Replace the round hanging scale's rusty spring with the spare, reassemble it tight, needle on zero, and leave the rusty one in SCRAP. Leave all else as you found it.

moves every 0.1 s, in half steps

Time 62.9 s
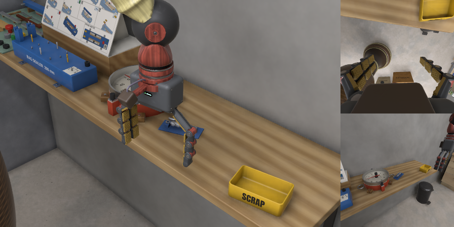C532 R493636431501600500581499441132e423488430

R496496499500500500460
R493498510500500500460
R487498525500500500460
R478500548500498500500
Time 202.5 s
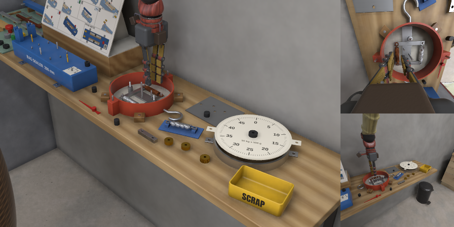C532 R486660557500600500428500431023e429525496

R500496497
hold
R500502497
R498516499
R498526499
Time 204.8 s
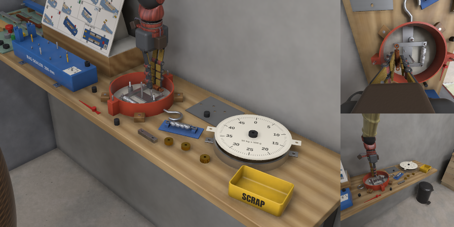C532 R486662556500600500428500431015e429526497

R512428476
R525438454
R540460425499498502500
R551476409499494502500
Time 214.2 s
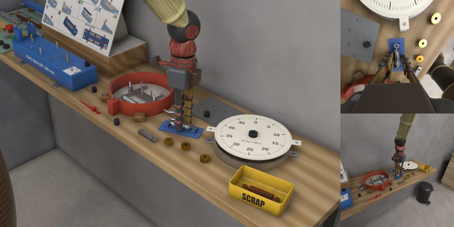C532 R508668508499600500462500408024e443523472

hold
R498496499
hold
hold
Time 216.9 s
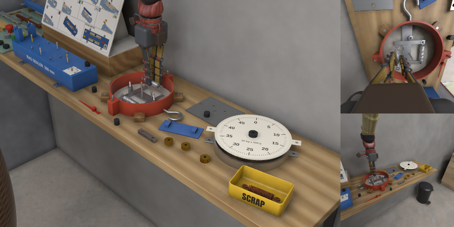C532 R486662557499600500428500431015e429526497

hold
R498496496
hold
hold
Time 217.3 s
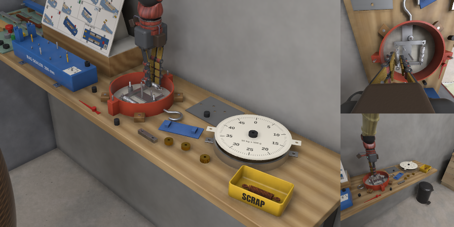C532 R486662557500600500428500431015e429526497

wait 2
R501496496
hold
R500496497
hold
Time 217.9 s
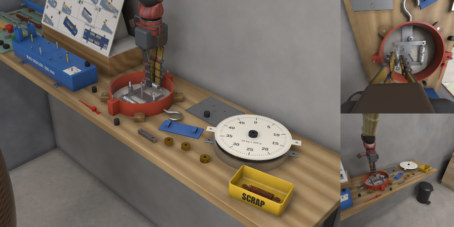C532 R486662557500600500428500431015e429526497

hold
R498498499
R500500497
R500502497
R500506497
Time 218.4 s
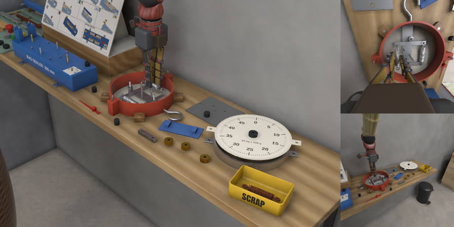C532 R486663557500600500428500431015e429527497

R498508499
R498510499
R498508499
R500508497
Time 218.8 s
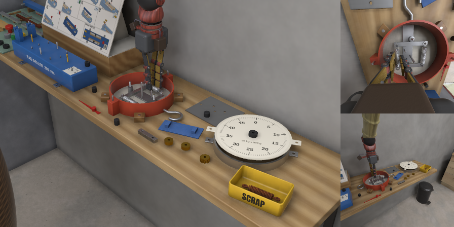C532 R486665557500600500428500431015e430529498

R500506497
R500508497
R498508499
R498508499
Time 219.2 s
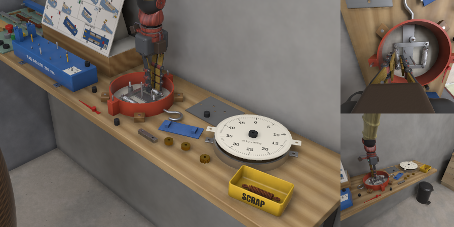C532 R486668557500600500428500431015e431530498

hold
hold
R500498497500500500510
R500498497500500500509
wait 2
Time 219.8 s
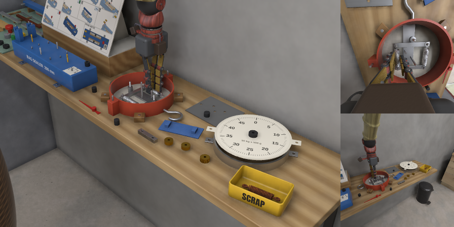C532 R486668557500600500428500431015e431531498

hold
hold
hold
hold
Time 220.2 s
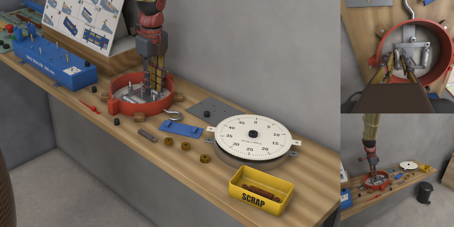C532 R486669557500600500428500431024e431531498

R498480499
R498462499
R501438498
R505428493
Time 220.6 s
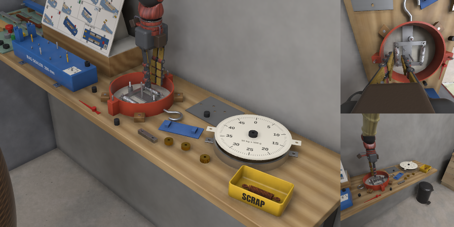C532 R486660557500600501428500431024e429526497

R521430481
R541444465500500500503
R561466448
R577480439
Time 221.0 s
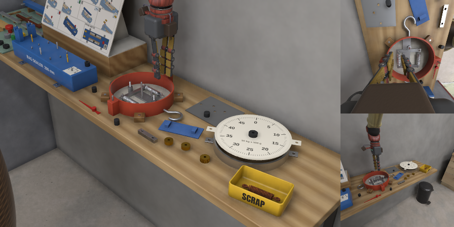C532 R496651549500600501428500431024e431521491

R581490432
R584494432
R581498433
R580500431
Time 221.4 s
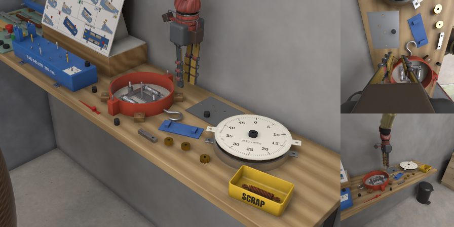C532 R513651535499600501428500431027e440524484

R576508436
R567522442
R549536458
R530542475
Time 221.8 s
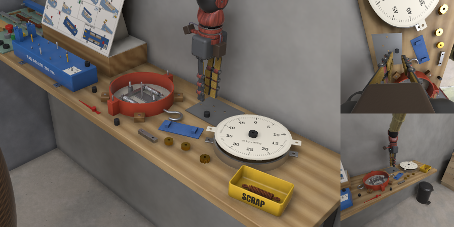C532 R526656525499600501428500431027e448530479

R510536490
R501524496
R496508499
hold
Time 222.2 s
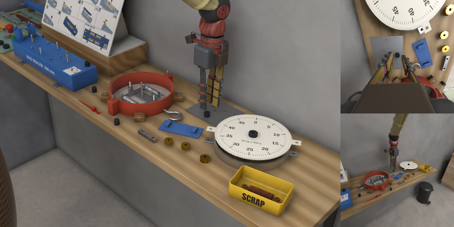C532 R527661524500600500428500431027e450535479

hold
R498496499
R498498499
R497510500
R496520499500502500500
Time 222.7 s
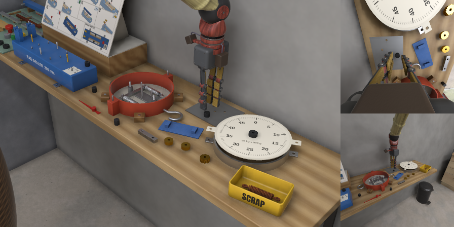C532 R528662524500600500428500431027e451535479

R494528498
R497524500
R496520499
R496514499
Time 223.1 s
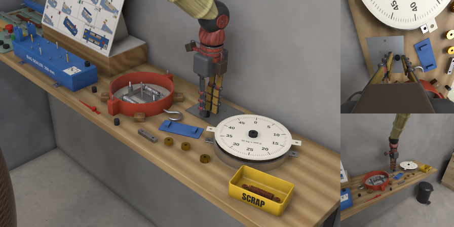C532 R527668524500600500427500431027e452539480

hold
R498498499
R498496499500500497473
hold
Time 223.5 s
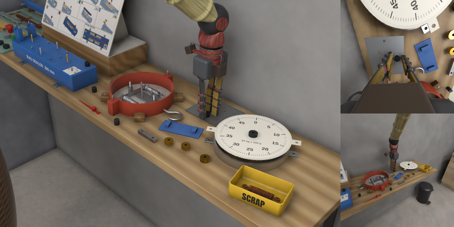C532 R527669524500600500427500431027e452540480

R497496500500500500500
hold
hold
hold
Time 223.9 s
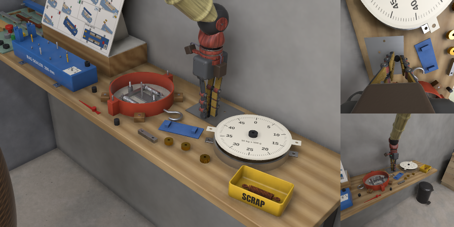C532 R527670524500600500427500431017e452540480

hold
hold
hold
hold
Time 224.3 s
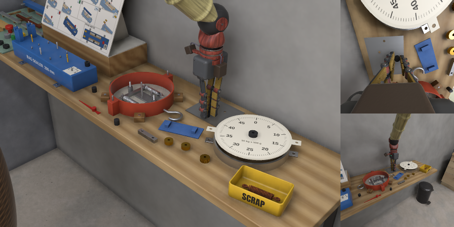C532 R527670524500600500427500431016e452540480

hold
R496494499
R494494501
hold
hold
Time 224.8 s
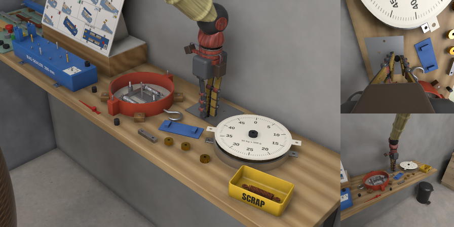C532 R527669524500600500427500431016e452540480

hold
R497476498
R496452499
R485422504
R464408509
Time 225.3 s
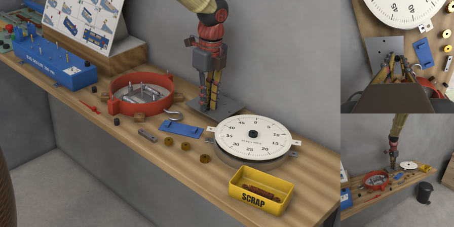C532 R526662524500600500427500431016e450534479

R437414520
R412438528
R394468533
R389484537
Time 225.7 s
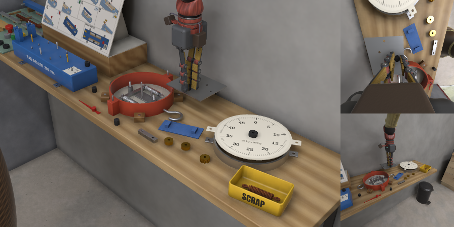C532 R510649530501600500427501431016e438519480

R384496536
R385496535
R388496534
R394496533
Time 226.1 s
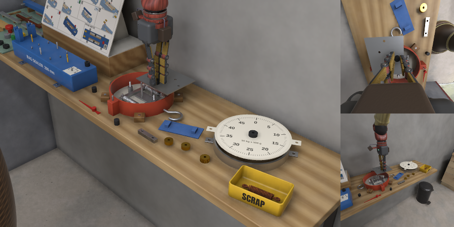C532 R487649537501600500427500431016e426511484

R410500527
R429504521
R458508512
R479510505
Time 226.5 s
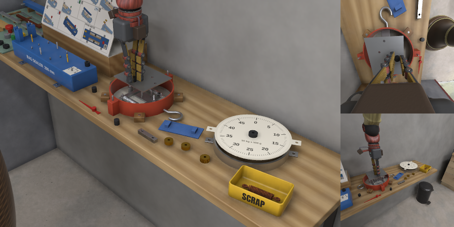C532 R472650542500600500427500431016e419509487

R493506500
hold
hold
hold
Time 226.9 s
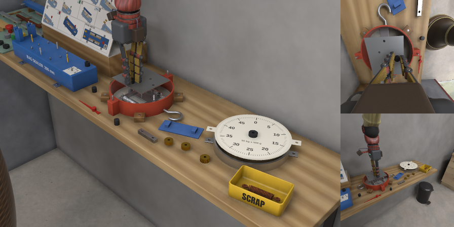C532 R471652543500600500427500431016e419509487

hold
R501496498
hold
hold
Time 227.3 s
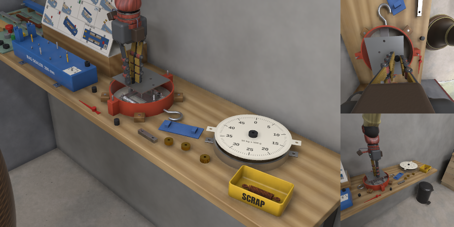C532 R472652543500600500427500431016e419509487

R500496497
hold
R500496497
R500498497
R500500497
R500502497
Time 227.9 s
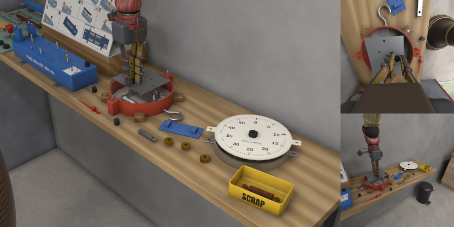C532 R472652542500600500427500431016e419510487

R500504497
R500508497
R500508497
R498508499
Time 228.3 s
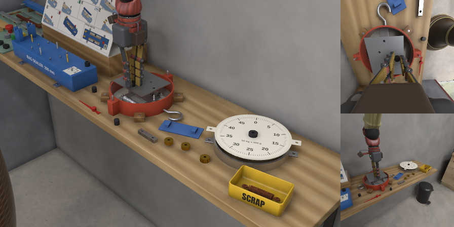C532 R472654542500600500427500431016e420511488

R498508499
R497508498
R500508497501500498500
R500506497
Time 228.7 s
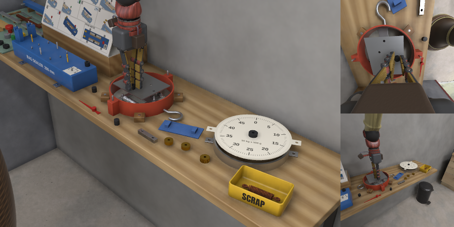C532 R472657542500600500427500431016e421512488

R500508497
R498508499
R498508499
R498506499
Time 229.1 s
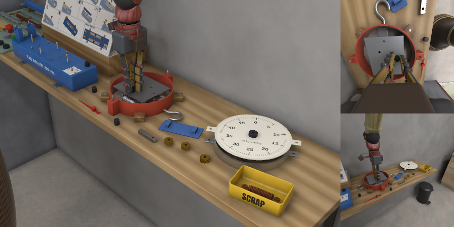C532 R472659542500600500427500431016e421514489

R500508497
R500508497
R500508497
R500506500
